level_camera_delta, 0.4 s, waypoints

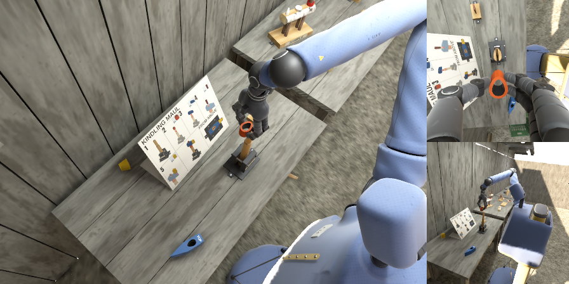R 171 910 555, -1 100 0, 65 0 -76, 26, tips 0 -25 176, 15 20 177, -15 26 178. Base. Camera 1296, 5 88 47, 100 -6 0

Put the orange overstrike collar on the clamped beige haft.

R530522534500482498485t500518493i500492497m500481493 B500501500
